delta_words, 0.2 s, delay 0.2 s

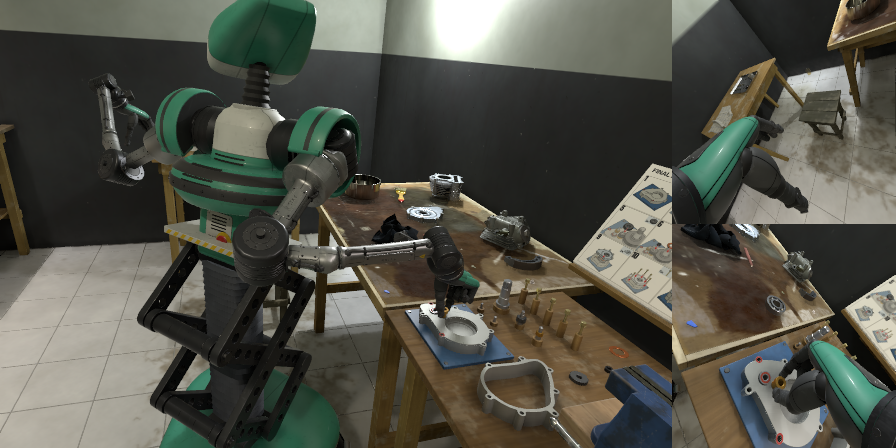R 276 526 786, -1 100 2, 69 -1 72, 6, tips 15 32 124, 16 61 125, 6 45 63, -10 43 56, -22 42 51. L -676 354 1496, 0 100 0, -50 0 -86, 96, tips 15 12 123, 21 -106 124, 4 -106 125, -13 -107 122, -28 -104 102. Base. Camera 581, 2 39 92, 100 -6 0

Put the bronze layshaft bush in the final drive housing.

R up 3 close 6t502512496i502489497m500500500r500500500l500500500 L right 0 B500500500
